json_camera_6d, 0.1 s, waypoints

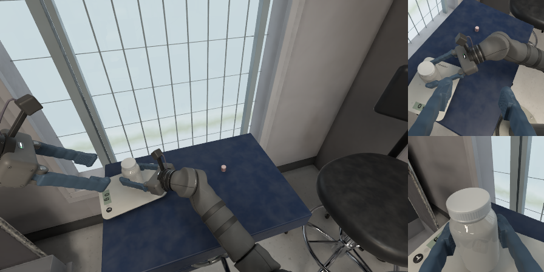R -252 131 740, -86 -2 50, 41 -60 69, 54. L -236 76 458, 53 29 80, 61 52 -59, 70. Camera 1435, 0 -76 -65
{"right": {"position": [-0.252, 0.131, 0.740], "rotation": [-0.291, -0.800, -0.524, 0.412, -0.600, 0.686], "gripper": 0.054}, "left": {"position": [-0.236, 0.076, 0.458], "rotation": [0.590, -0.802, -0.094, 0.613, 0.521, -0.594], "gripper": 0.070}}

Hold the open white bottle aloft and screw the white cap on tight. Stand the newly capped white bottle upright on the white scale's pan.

{"right": {"position": [-0.251, 0.138, 0.746], "rotation": [-0.291, -0.800, -0.525, 0.413, -0.600, 0.686], "gripper": 0.047}, "left": {"position": [-0.236, 0.076, 0.458], "rotation": [0.590, -0.802, -0.094, 0.613, 0.521, -0.595], "gripper": 0.070}}
